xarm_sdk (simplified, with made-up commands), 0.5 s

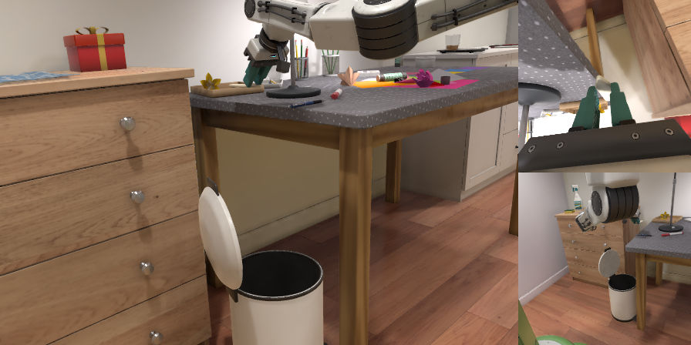R 795 532 820, 60 33 -73, -47 88 1, 20. Camera -389 649 919, 95 -10 -28, -12 -99 -5
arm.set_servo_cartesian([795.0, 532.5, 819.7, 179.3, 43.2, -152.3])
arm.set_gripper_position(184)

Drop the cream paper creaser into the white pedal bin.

arm.set_servo_cartesian([692.6, 544.9, 741.6, 179.7, 41.4, -150.2])
arm.set_gripper_position(0)
